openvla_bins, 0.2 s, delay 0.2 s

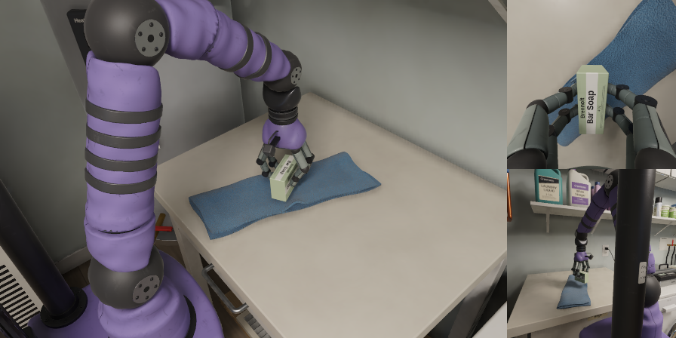R 73 11 920, 9 77 63, -92 -19 36, 30, tips 19 -22 146, 18 24 146, -18 23 146, -18 -23 146. Camera 1582, -9 -77 -63

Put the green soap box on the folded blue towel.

127 135 137 128 128 128 31 128 128 128 128 128 128 128 128 128 128 128 128
